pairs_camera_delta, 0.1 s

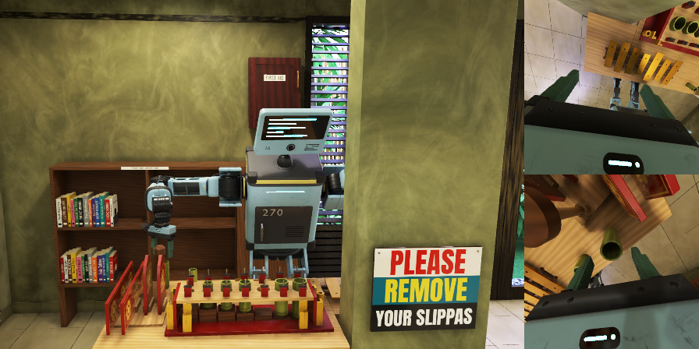R -418 332 1909, -1 99 17, -90 -8 43, 68. L 389 14 1771, -1 99 17, -100 0 -7, 110. Base. Camera 1538, 1 -99 -17

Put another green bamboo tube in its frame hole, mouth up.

R: position x=+0 y=+2 z=+0 rotation rx=+0.0 ry=+0.0 rz=+0.1 | L: position x=+0 y=+0 z=+0 | base forward=+0 left=+0 turn_left=+0.0
